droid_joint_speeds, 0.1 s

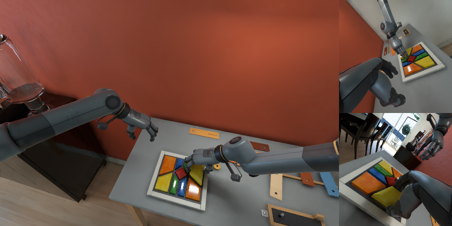R joints 70 64 -117 105 -4 11 63, 447 -96 42, 2 11 -99, 19 98 11, 48, tips 17 13 123, 26 77 124, 6 77 124, -13 42 57. L joints 44 63 -50 109 98 -60 -44, 521 137 155, 0 -1 -100, -6 100 -1, 59, tips 16 -9 123, 27 -84 125, 6 -84 125, -13 -40 66. Torso joints 725. Base. Camera 132 4 683, 71 4 -70, 5 -100 0

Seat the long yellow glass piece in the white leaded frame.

[-0.05, -0.04, 0.03, -0.04, 0.01, -0.01, -0.03, 0.66, 0.000, 0.000, 0.000, 0.000, 0.000, 0.000, 0.000, 0.000, 0.000, 0.000, 0.000, 0.000, 0.00, 0.00, 0.00, 0.00, 0.00, 0.00, 0.00, 0.38, 0.000, 0.000, 0.000, 0.000, 0.000, 0.000, 0.000, 0.000, 0.000, 0.000, 0.000, 0.000, 0.000, 0.000, 0.000, 0.00]
